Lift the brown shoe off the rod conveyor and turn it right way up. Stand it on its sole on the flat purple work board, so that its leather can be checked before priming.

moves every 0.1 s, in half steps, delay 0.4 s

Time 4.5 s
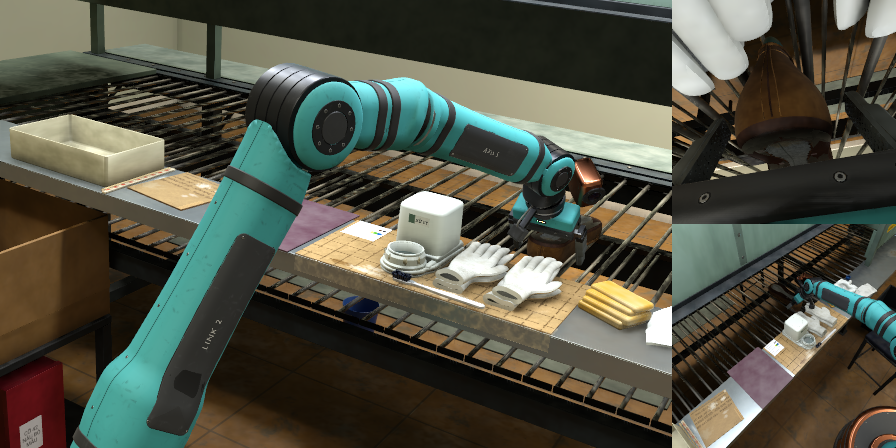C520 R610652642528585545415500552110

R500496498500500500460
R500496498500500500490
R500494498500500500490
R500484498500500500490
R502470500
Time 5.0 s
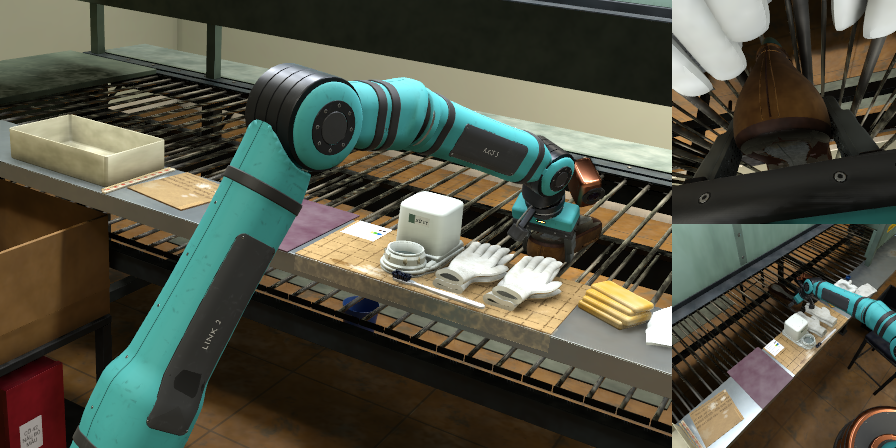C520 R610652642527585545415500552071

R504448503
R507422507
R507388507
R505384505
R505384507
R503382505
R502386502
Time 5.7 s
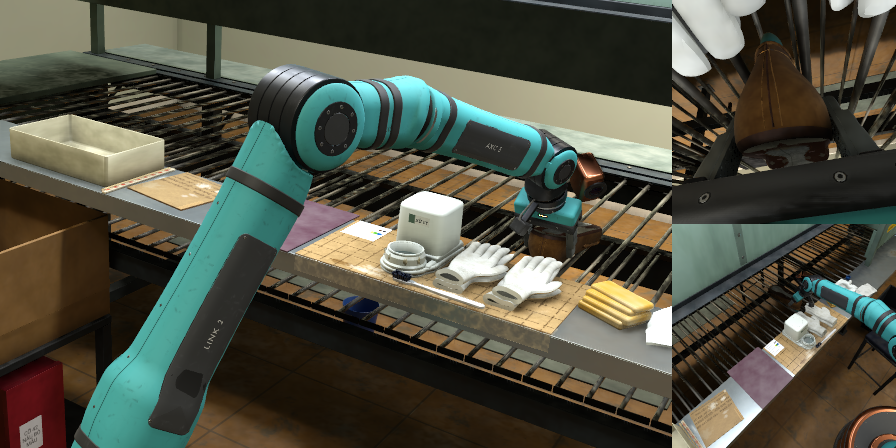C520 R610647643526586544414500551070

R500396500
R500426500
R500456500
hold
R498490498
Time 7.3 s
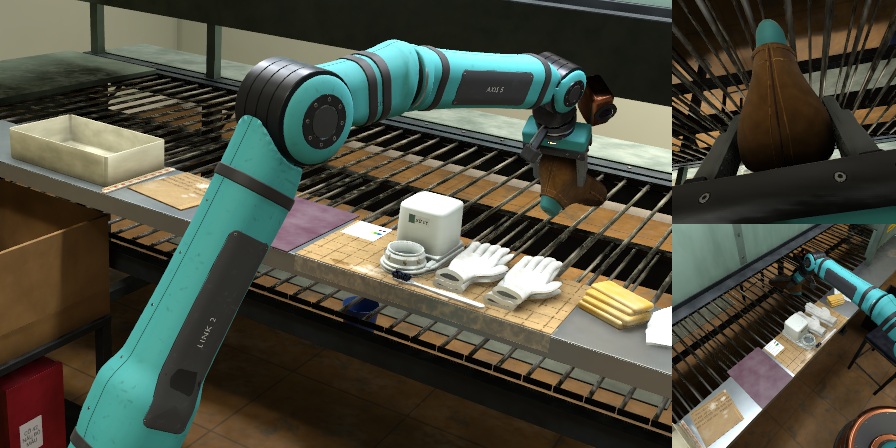C520 R609615646529583547412505547070

R429468537491468462500
R428468537487468463500
R424472536485468464500
R424472536480468466500
R422472533478468467500
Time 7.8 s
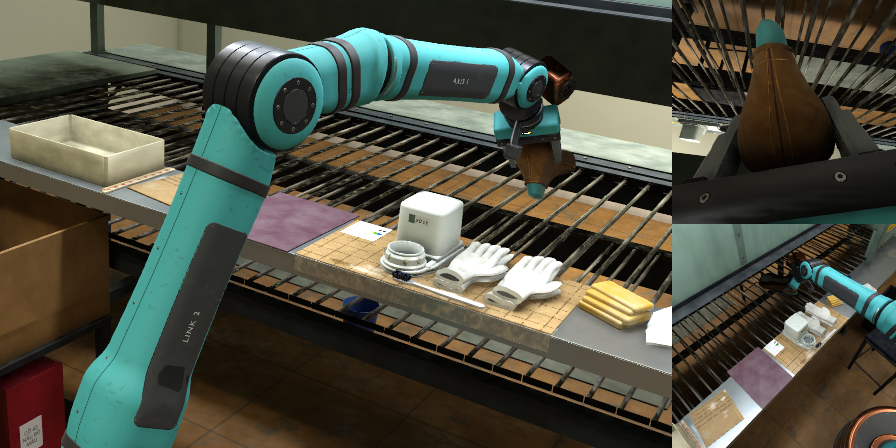C520 R598610653538575555407529525070

R420474531476470469500
R421474529476470469500
R419472527475470471500
R420474525473470472500
R422474523471470474500
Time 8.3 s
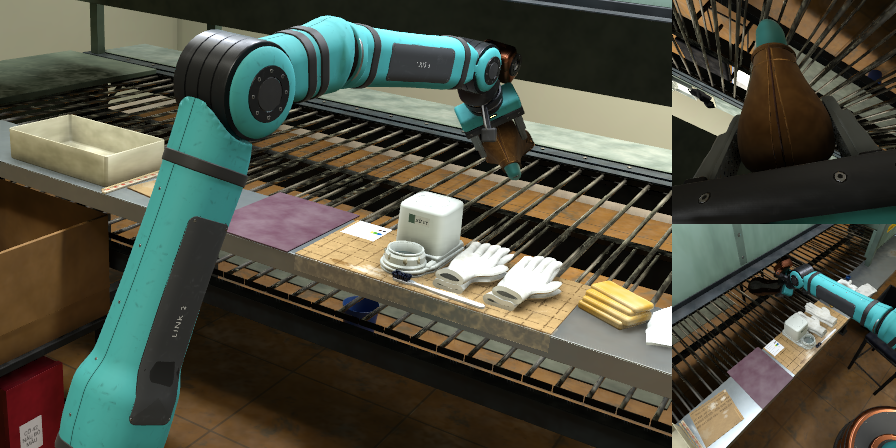C520 R583605661543572554415552498070

R424476522468470475500
R425476520468470477500
R426476516468470477500
R426476516467470479500
R426478514467470479500
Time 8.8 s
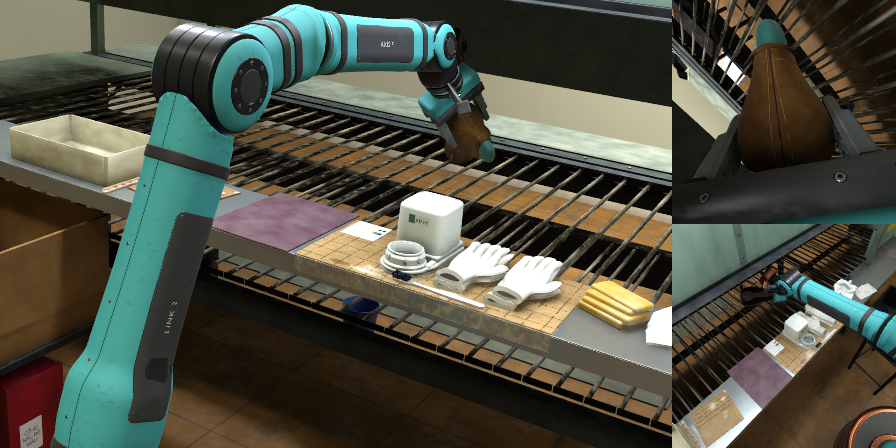C520 R567601667547574548430564469070

R428478512467468481500
R431480511469468482500
R433480507469468484500
R434482505467468483500
R434482503467466483500
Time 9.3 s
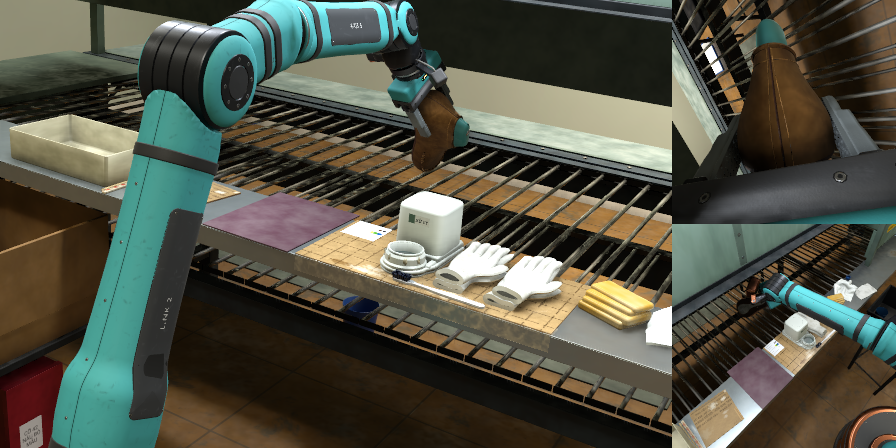C520 R552598670549578539450562440070

R436482504467466483500
R438484502469466484500
R441484501468466486500
R443488499468464486500
R445488497470464486500
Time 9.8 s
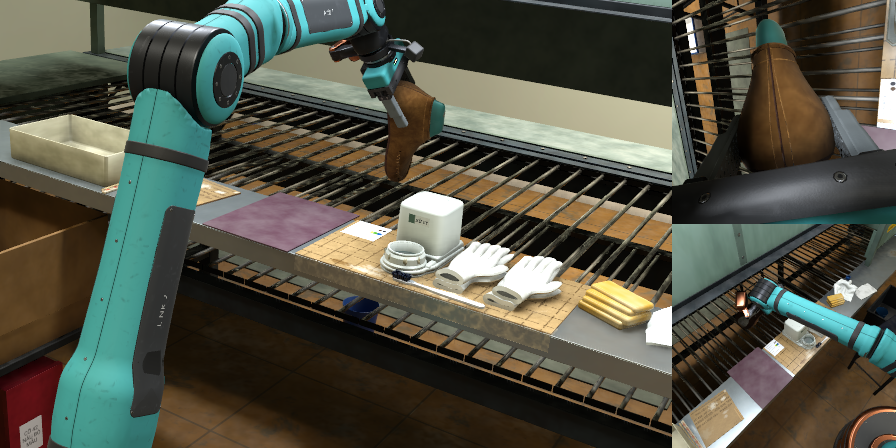C520 R539596672550581530473548416070

R450490496471462484500
R450490496473462484500
R454492495471462484500
R458492494473460484500
R463492493474460485500
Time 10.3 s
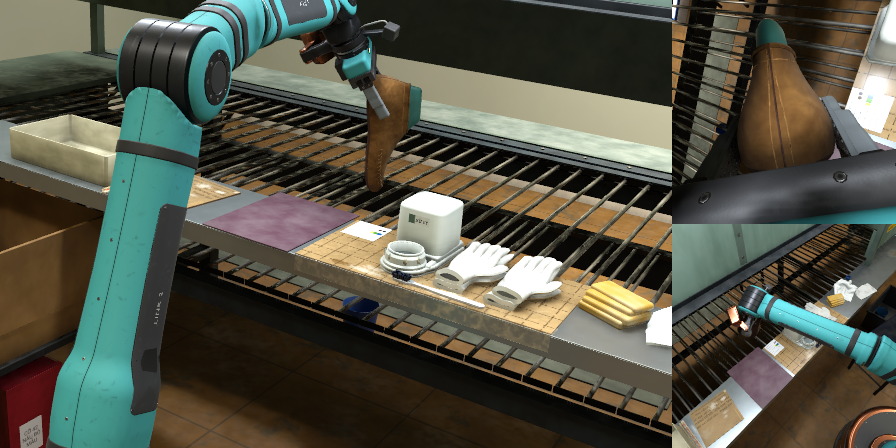C520 R527594673552582523500527404070

R471494492478464486500
R475494493482472488500
R483496495487482491500
hold
R496494497
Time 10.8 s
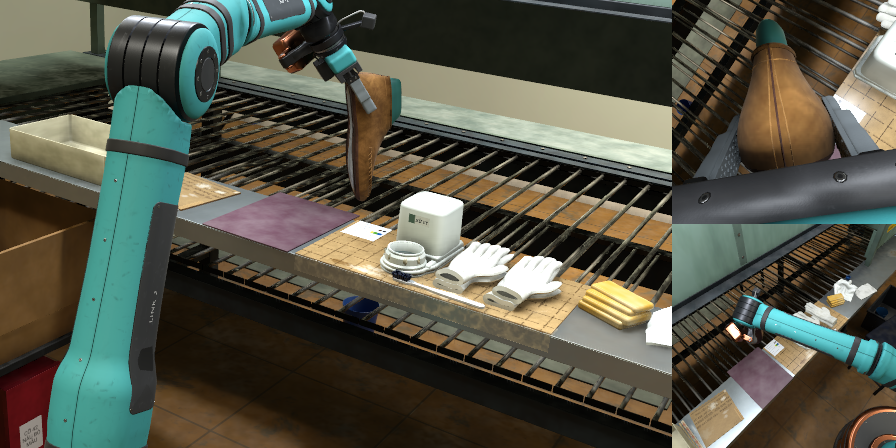C520 R518594672555581521529506404070

hold
hold
R489502494500500498500
R476512489
R461520482498500498500
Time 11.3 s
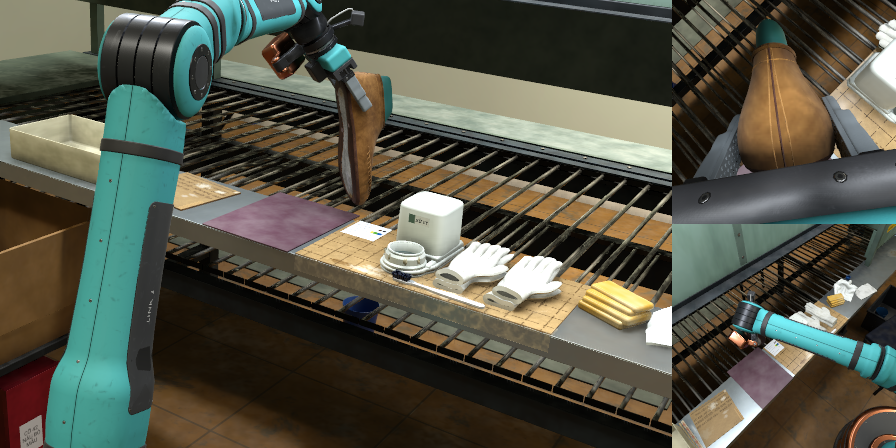C520 R515594672556580521541495409070

R449522478499502496500
R442518476499502494500
R436514475502502492500
R428516472502502492500
R421520468502502490500
R415532467502502492500
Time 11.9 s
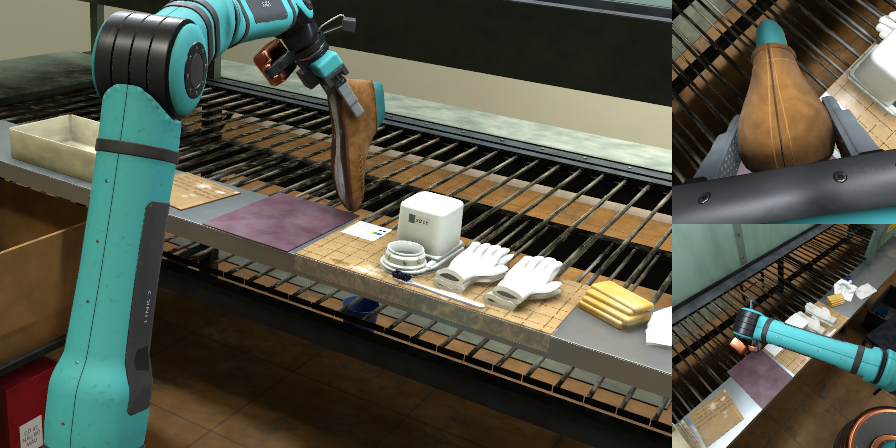C520 R511597670557580521541494409070

R415542467502502492500
R418552470504502493500
R424560471504502493500
R430568474504502491500
R436574475504502491500
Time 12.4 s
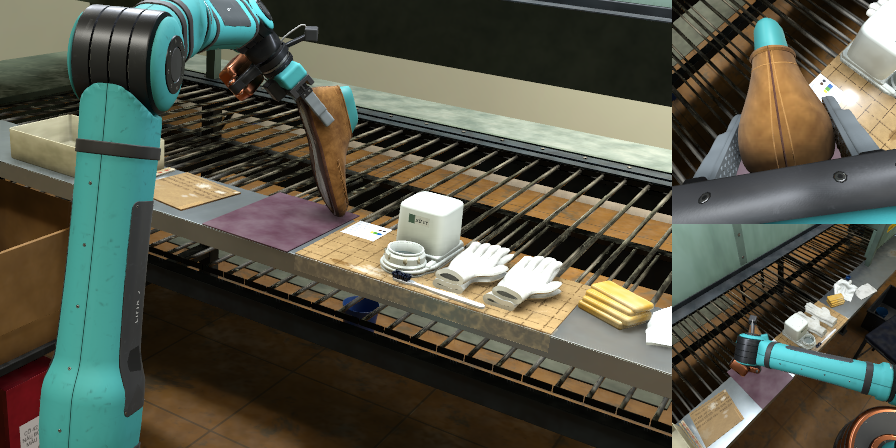C520 R497601664564574520539492408071

R438574475506504491500
R442574474506504491500
R445578477504504491500
R451582478504504491500
R457582481502502490500
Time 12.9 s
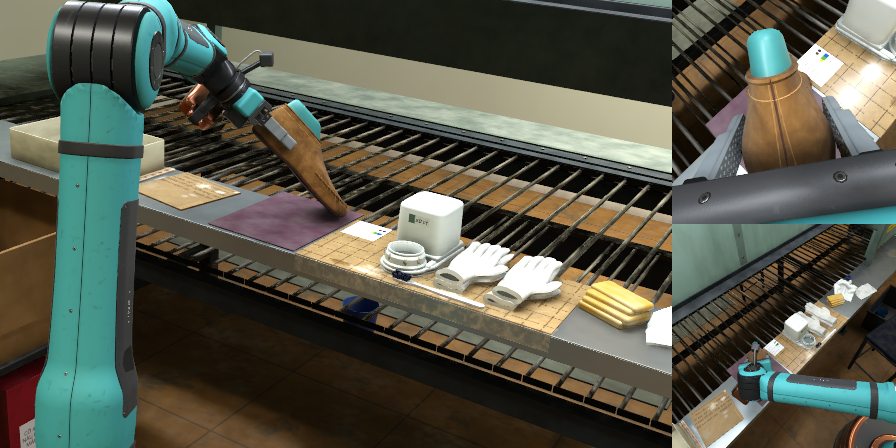C520 R481613659569569521536491407071

R466576485504502491500
R474568489504502493500
R482558490504504493500
R485548491503504495500
R487536493503502495500
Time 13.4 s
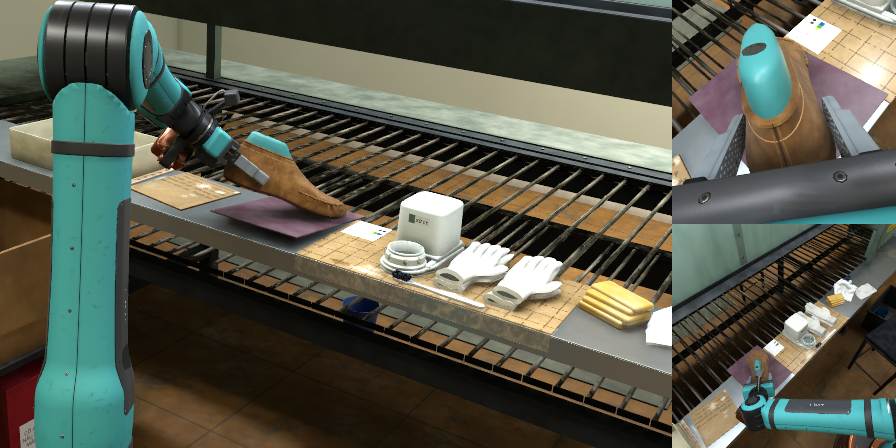C520 R471630654576562521533492406070

R493520495
hold
R499502496
hold
hold
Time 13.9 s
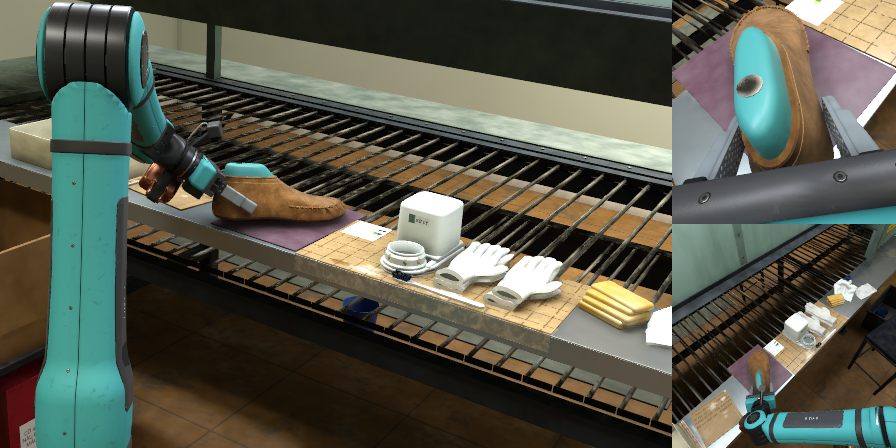C520 R467641653579557523532494405070

hold
R501502496
R501506496498502502539
hold
R500504498
